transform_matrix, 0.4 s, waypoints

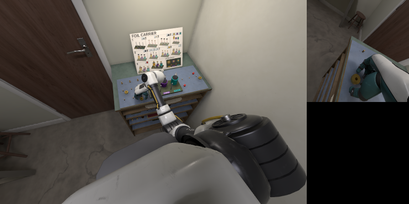R 474 -134 28, -1 0 -100, 42 91 0, 26, tips 15 18 124, 16 75 126, 6 43 74, -10 40 66, -21 39 59. Base. Camera 58 -32 672, 47 -22 -86, -42 -91 0
matrix: -0.906 0.422 -0.007 0.474 0.422 0.906 0.001 -0.134 0.006 -0.002 -1.000 0.028; gripper: 0.026; thumb: 0.015 0.018 0.124; index: 0.016 0.075 0.126; middle: 0.006 0.043 0.074; ring: -0.010 0.040 0.066; little: -0.021 0.039 0.059
base: 0.000 0.000 0.000

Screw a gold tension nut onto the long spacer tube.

matrix: -0.906 0.423 -0.006 0.475 0.423 0.906 0.001 -0.134 0.006 -0.002 -1.000 0.028; gripper: 0.012; thumb: 0.015 0.026 0.125; index: 0.015 0.066 0.126
